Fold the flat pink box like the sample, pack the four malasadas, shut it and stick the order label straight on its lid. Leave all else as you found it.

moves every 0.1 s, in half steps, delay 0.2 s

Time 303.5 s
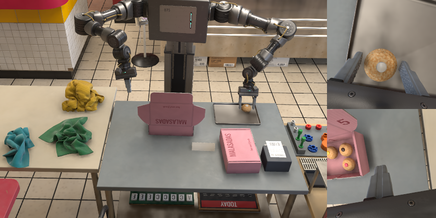C538 R458782640516594469401516499000e397707693 L629828661498593464400500504061e678722705

L500496500
L500480500
L500462500
L500446500
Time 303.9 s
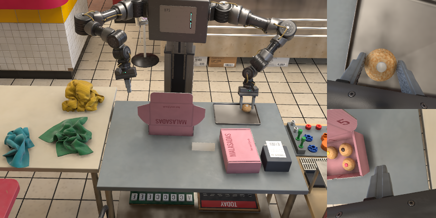C538 R458782640516594469401516499000e397707693 L629828661498593464400500504057e678722705

L500444502
L500460500
hold
L500498498
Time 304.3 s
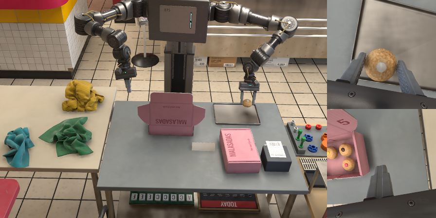C538 R458782640516594469401516499000e397707693 L629818661498593464400499504057e680719708

hold
hold
hold
L476468483
